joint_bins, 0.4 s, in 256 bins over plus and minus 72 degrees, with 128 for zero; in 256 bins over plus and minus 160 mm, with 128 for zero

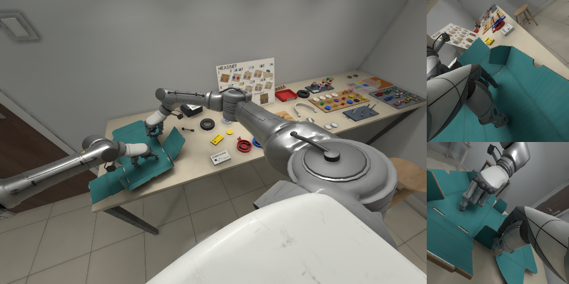R joints 64 35 -62 63 116 -55 -73, 741 -81 50, 11 20 -97, -5 98 20, 0, tips 19 44 123, 19 60 124, 7 47 79, -11 44 71. L joints 67 39 -82 96 87 -39 -29, 620 11 18, 8 -1 -100, 1 100 -1, 49, tips 11 -5 134, 16 -95 135, 7 -47 80, -11 -43 71. Torso joints 732. Base. Camera 119 -44 627, 54 -36 -76, -56 -83 0

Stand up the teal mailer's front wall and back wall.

122 144 121 165 112 153 141 0 129 134 125 129 123 126 128 128 124 128 128 125 128 128 128 128 128 128 128 85 128 128 128 128 128 128 128 128 128 128 128 128 128 128 128 128
